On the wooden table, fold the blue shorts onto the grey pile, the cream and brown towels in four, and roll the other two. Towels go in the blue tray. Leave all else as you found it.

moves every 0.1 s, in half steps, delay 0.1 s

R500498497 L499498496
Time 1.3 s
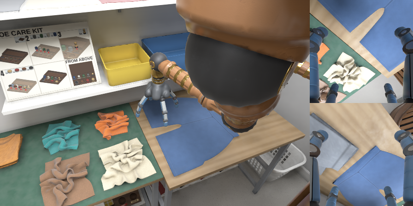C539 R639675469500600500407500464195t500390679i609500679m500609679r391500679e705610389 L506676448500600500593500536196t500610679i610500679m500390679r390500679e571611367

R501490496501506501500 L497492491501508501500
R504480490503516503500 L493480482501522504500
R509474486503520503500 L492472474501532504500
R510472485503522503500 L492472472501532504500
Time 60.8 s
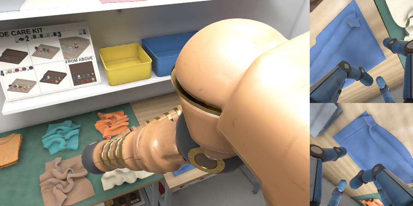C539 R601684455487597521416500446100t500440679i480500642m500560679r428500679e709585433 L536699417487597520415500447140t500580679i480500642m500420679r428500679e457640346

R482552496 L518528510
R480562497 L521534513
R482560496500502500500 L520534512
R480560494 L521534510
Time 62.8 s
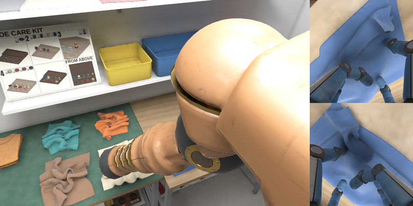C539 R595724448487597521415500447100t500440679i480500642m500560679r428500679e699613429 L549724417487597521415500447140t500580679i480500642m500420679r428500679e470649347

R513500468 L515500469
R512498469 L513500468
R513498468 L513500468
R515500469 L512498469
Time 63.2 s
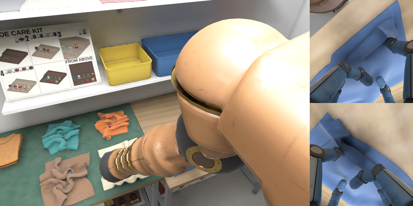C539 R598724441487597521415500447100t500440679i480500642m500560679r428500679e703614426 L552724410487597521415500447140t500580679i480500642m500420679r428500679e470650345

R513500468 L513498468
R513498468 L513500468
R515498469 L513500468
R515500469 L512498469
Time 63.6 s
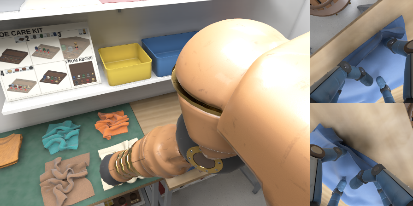C539 R602724435487597521415500447100t500440679i480500642m500560679r428500679e706614422 L555724403487597521415500447140t500580679i480500642m500420679r428500679e471651343

R512500469 L513500468
R513498468 L513500468
R515498469 L513500468
R513500468 L513500468
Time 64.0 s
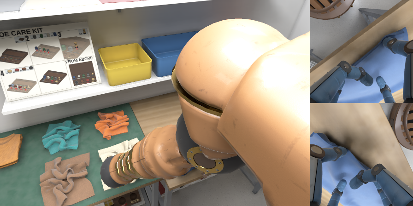C539 R605724428487597521415500447100t500440679i480500642m500560679r428500679e709615419 L558724397487597521415500447140t500580679i480500642m500420679r428500679e471653342

R513496470 L510494470
R512474483 L502474479
R509450494 L493452490
R507442502 L486442494
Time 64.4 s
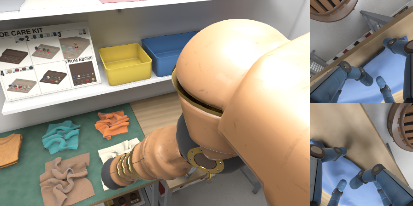C539 R608722423487597521415500447100t500440679i480500642m500560679r428500679e713614417 L560722391487597521415500447140t500580679i480500642m500420679r428500679e471653341

R507442502 L486442494
R507442502 L487442493
R506446500 L489446494
R503466500 L493468496
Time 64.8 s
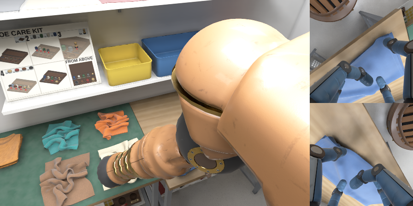C539 R610709423487597521415500447100t500440679i480500642m500560679r428500679e716605418 L558709390488597521415500447140t500580679i480500642m500420679r428500679e469651341

hold
L499500499
hold
R500498497
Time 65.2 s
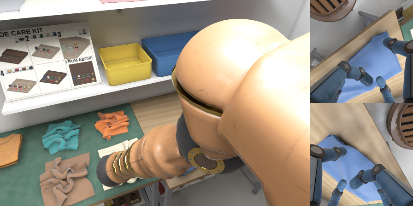C539 R611705424487597520415500447100t500440679i480500642m500560679r428500679e717602419 L557705390487597520415500447140t500580679i480500642m500420679r428500679e468650342

hold
B500497500
B500490500
B500480500
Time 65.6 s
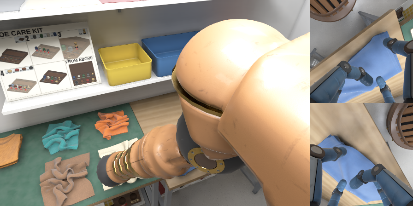C539 R611704424487597521415500447100t500440679i480500642m500560679r428500679e718602419 L557705390487597521415500447140t500580679i480500642m500420679r428500679e469650342

B500469501
B500460501
B500453501
B500448501
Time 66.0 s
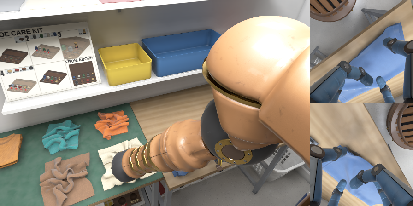C539 R625705429487597521415500447100t500440679i480500642m500560679r428500679e729602424 L571705395488597521415500447140t500580679i480500642m500420679r428500679e481650346

B500445501
B500445501
B500447501
B500452501
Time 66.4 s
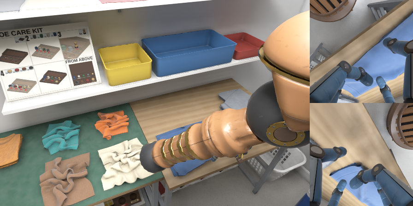C539 R648705438487597520415500447100t500440679i480500642m500560679r428500679e752602433 L594705404487597520415500447140t500580679i480500642m500420679r428500679e503650355

B500458500
B500465500
B500474501
B500485501
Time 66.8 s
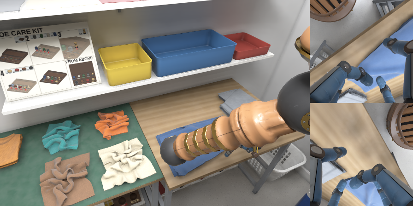C539 R664705445487597520416500447100t500440679i480500642m500560679r428500679e769602440 L611705410487597520415500447140t500580679i480500642m500420679r428500679e521650361

hold
hold
hold
hold
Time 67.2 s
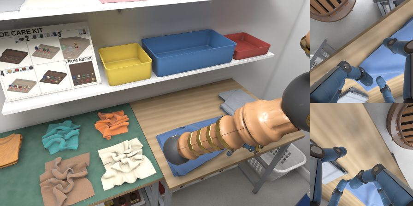C539 R665704445487597520416500446100t500440679i480500642m500560679r428500679e772603442 L612705411487597520416500446140t500580679i480500642m500420679r428500679e524650362

hold
hold
hold
hold
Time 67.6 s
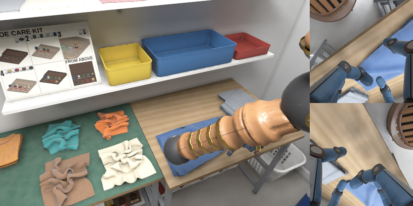C539 R666705446487597520416500447100t500440679i480500642m500560679r428500679e773602442 L613705411487597520416500446140t500580679i480500642m500420679r428500679e524650363

hold
Lt500480499m500516499r485500499
Lt500483503m500516500
Lt500492505m500515500r486500500
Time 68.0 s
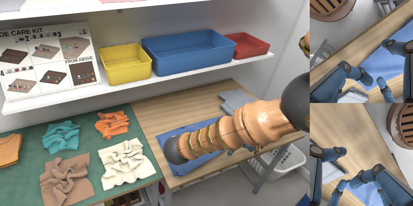C539 R666705446487597520416500446100t500440679i480500642m500560679r428500679e773602442 L612705411487597520416500446123t500570679i480500642m500428679r421500679e524650363

Lt500491504m500509500r492500500
Lt500491504
Lt500491504r498500500
Lt500490503
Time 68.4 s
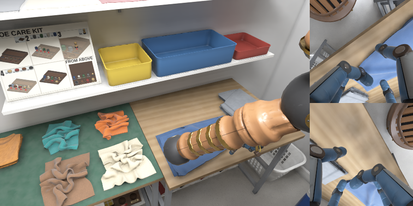C539 R666705446487597520416500446100t500440679i480500642m500560679r428500679e773602442 L612705411487597520416500446099t500558685i480500642m500439679r411500679e524650363

Lt500485501
Lt500481498
Lt500480497
Lt500480496
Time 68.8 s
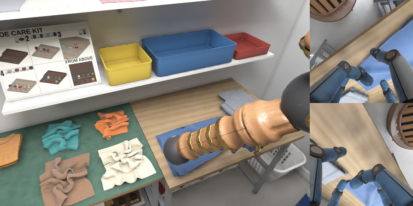C539 R666705446487597520416500446100t500440679i480500642m500560679r428500679e773602442 L612705411487597520416500446080t500540686i480500642m500440679r410500679e524650363

Lt500481495
Rm500490500r513500500 Lt500482495
Rm500493502r509500502
Rm500493502r508500502 Lt500494498
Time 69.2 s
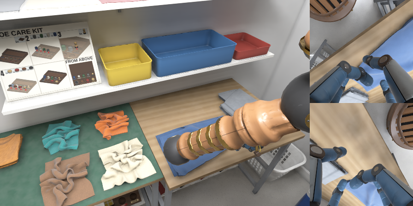C539 R666705446487597520416500446096t500440679i480500642m500555679r433500679e773602442 L612705411487597520416500446056t500516680i480500642m500440679r410500679e524650363

Rm500493502r508500502
Rm500493502r510500501
Rm500493502r511500500
Rm500493501r512500499
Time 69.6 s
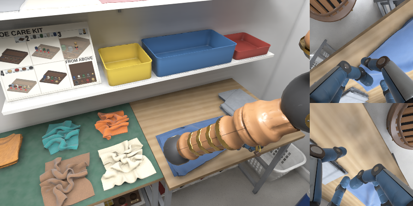C539 R666705446487597520416500446088t500440679i480500642m500548682r444500681e773602442 L612705411487597520416500446053t500512679i480500642m500440679r410500679e524650363

Rm500493501r512500499
Rm500493501r512500499
Rm500493501r511500499
Rm500493501r509500499
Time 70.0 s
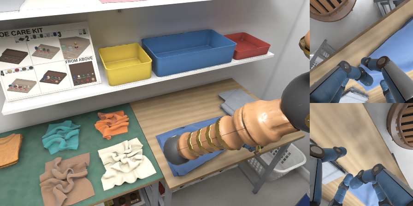C539 R666705446487597520416500446080t500440679i480500642m500540684r458500680e773602442 L612705411487597520416500446053t500512679i480500642m500440679r410500679e524650363

Rm500493501r506500499
Rm500492500
Rm500490498
Rm500489497e491484517
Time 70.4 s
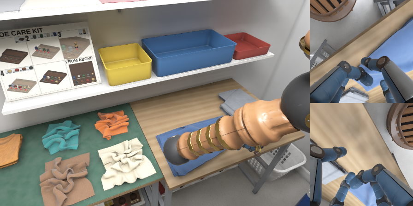C539 R666705446487597520416500446072t500440679i480500642m500532685r465500679e773602442 L612705411487597520416500446053t500512679i480500642m500440679r410500679e524650363

Rm500489497e483468534
Rm500489497e483464537
Rm500489497e478470532 L499500501
R487500496506504503500e491512503 L490498530499502499500
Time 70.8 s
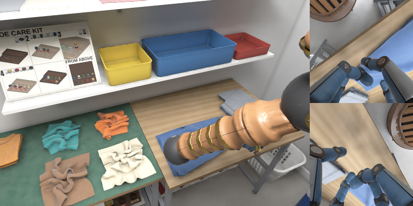C539 R666705446487597521415500447059t500440679i480500642m500519681r465500679e770597447 L612705411487597520416500446053t500512679i480500642m500440679r410500679e524650363

R473500493513506507500e499548479 L478496561497506500500
R466502491514508509500m500498499e493560476 L475494575497508500500
R465504492514508509500 L474494579496508499500
R465504492515506507500 L472496577496506499500
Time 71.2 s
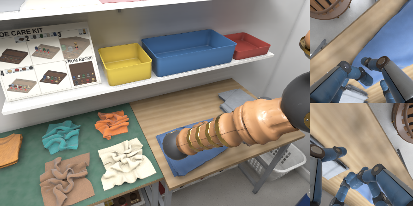C539 R660705445483594529413500451053t500440679i480500642m500512679r465500679e768604445 L608704425488598518413499450053t500512679i480500642m500440679r410500679e524648367

R465502490517506509500 L472496577499506499500
R465502490515508510500 L475494577499508499500
R466502491514508509500 L474494576499508499500
R466504491515508507500 L474494576499508499500
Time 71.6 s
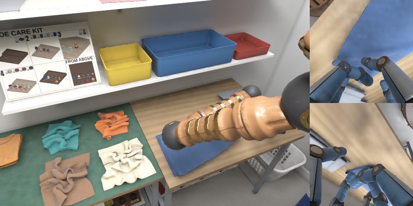C539 R652706444479589540410499455052t500440679i480500642m500512679r465500679e765616441 L602704443489598515411497455053t500512679i480500642m500440679r410500679e523644374

R465504490517508509500 L472494577499506499500
R465504492517508509500 L474494576499506499500
R466504491514508509500 L474496576499508499500
R465502490514508509500e462534501 L474496576499508499500e504466544
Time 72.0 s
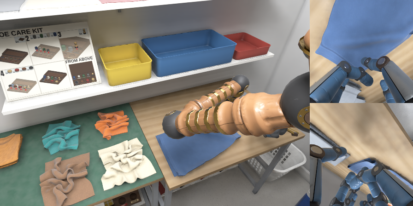C539 R645707443476582551408498461052t500440679i480500642m500512679r465500679e759627437 L597703461491599513408497460053t500512679i480500642m500440679r410500679e524638383

R463504494515506507500e440514539 L478496575499506499500e508466545
R455510505510504504500e434512542 L496508559499504499500
R445514515e443522519 L522524540
R439516518 L538532530503500500500
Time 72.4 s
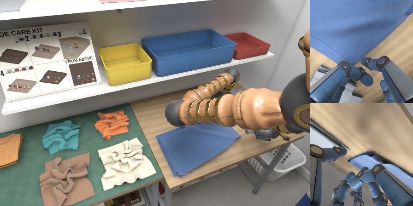C539 R635709444475577559407497465052t500440679i480500642m500512679r465500679e748633441 L594704476492599510407496464053t500512679i479500642m500440679r410500679e526632393

R439516518 L541532527
R440516519 L539532526
R443516519 L536530526
R463510511 L524520516
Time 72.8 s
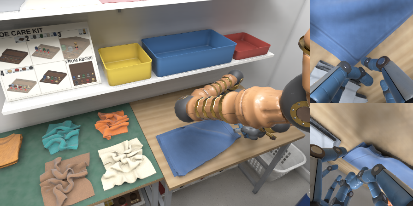C539 R622713449475577559406497465052t500440679i480500642m500512679r465500679e736639441 L603712483492599511407496464053t500512679i479500642m500440679r410500679e536632399

R487502501
hold
hold
R499498499501500501500
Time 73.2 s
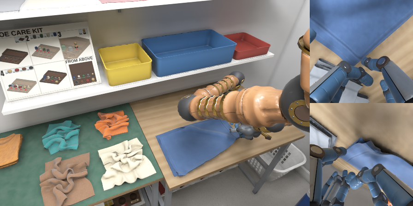C539 R618714450475577559407497464052t500440679i480500642m500512679r465500679e732641441 L605713485492599512407497464053t500512679i479500642m500440679r410500679e539633401

hold
L499500499
L500500500
hold
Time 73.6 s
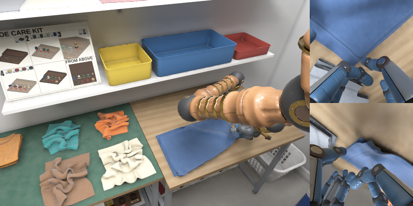C539 R618714450475576559407496465052t500440679i480500642m500512679r465500679e733641441 L605714485492599512407497464053t500512679i479500642m500440679r410500679e539633401

hold
R500498497
hold
R500504497 L500504497
R500514500 L500514497
R499522501 L501520496
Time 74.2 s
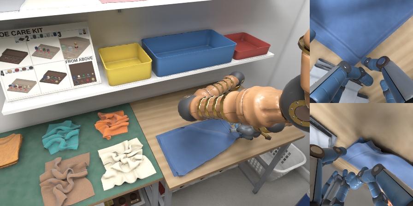C539 R618714450475576559407496465052t500440679i480500642m500512679r465500679e733641441 L605714485492599512407497464053t500512679i479500642m500440679r410500679e540633401

R499524501 L503522497
R499522499 L503524497
R499524499 L503524497
R499524499 L501522496
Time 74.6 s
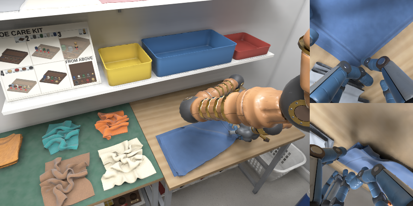C539 R618719451475576559407496465052t500440679i480500642m500512679r465500679e732642440 L606719485492599511407497464053t500512679i479500642m500440679r410500679e542635401

R500522500 L501522496
R500518500 L503518497
hold
Le500494506
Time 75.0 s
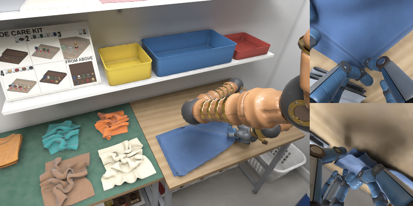C539 R618725451475576559407496465052t500440679i480500642m500512679r465500679e731643440 L607725485492599512407497464053t500512679i479500642m500440679r410500679e544636400

hold
hold
L499500496
hold
R499500499
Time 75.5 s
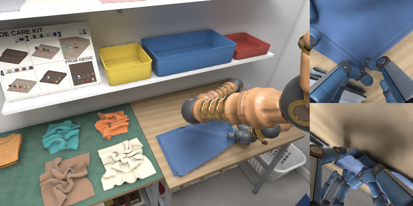C539 R618725451474576559407496464052t500440679i480500642m500512679r465500679e732643440 L607725485492599512407497464053t500512679i479500642m500440679r410500679e543636400

hold
R499498499
hold
hold
R499502499 L499502496
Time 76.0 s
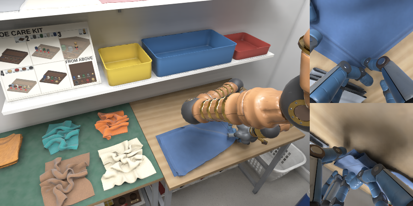C539 R618725451475576559407496465052t500440679i480500642m500512679r465500679e731643440 L607725485492599512407497464053t500512679i479500642m500440679r410500679e543636400

R499504499
R500502497 L500502497
hold
hold
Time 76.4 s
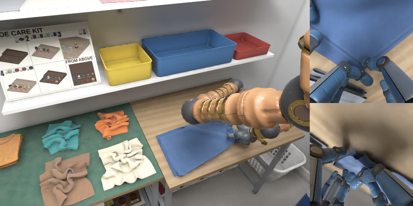C539 R618726451475576559407496464052t500440679i480500642m500512679r465500679e731643439 L607725484492599512407497464053t500512679i479500642m500440679r410500679e543636400

hold
R499500499 L499502499
R499502499 L499504499
R500502497
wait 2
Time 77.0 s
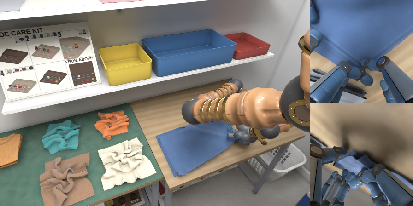C539 R618726451474576559407496464052t500440679i480500642m500512679r465500679e731643439 L607726484492599512407497464052t500511679i479500642m500440679r410500679e544636400

R499502499
R499504499
hold
Rt500501499
Rt500503498
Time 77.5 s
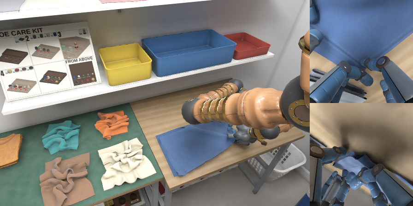C539 R618726451475576559407496464051t500441678i480500642m499512679r465500679e731644439 L607726484492599512407497464052t500511679i479500642m500440679r410500679e544636400

Rt500504498
Rt500501500
R500502500t500498501
R500504500
Rt500497501
hold
R500504500t500496502
hold
